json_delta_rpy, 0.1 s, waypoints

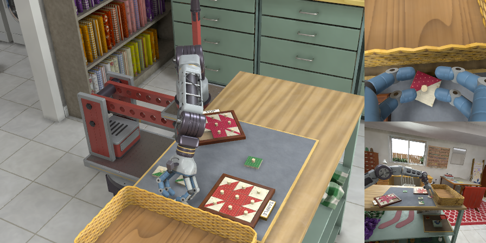R 681 -766 52, -2 -50 -86, -100 3 0, 27, tips 18 -21 131, 18 22 130, -18 22 131, -18 -21 131. Base. Camera 1345 -1745 1154, -44 70 -56, 87 50 -6

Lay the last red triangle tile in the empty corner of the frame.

{"arm": {"position": {"x": 1.0, "y": -4.0, "z": -0.1}, "rotation": {"roll": -0.4, "pitch": -0.1, "yaw": 0.1}, "thumb": {"thumb_x": 0.0, "thumb_y": 0.1, "thumb_z": 0.0}, "index": {"index_x": 0.0, "index_y": 0.5, "index_z": 0.1}, "middle": {"middle_x": 0.0, "middle_y": 0.1, "middle_z": -0.1}, "ring": {"ring_x": 0.0, "ring_y": 0.7, "ring_z": -0.1}}, "base": {"forward": 0.0, "left": -0.5, "turn_left": 0.0}}
